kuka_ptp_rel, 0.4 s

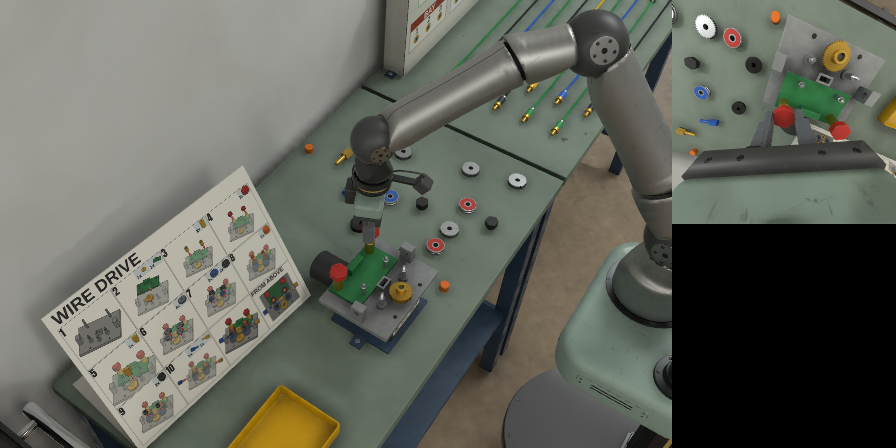R joints 7 34 49 96 -28 64 -155, 505 249 160, 0 0 -100, -42 91 0, 29. Torso joints 482. Base. Camera 43 991 1249, 37 -51 -78, -82 -58 -1

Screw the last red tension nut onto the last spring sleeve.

PTP_REL {A1 -0.21, A2 0.57, A3 -0.35, A4 0.13, A5 -0.44, A6 -0.59, A7 0.17}
GRIP(0.2)
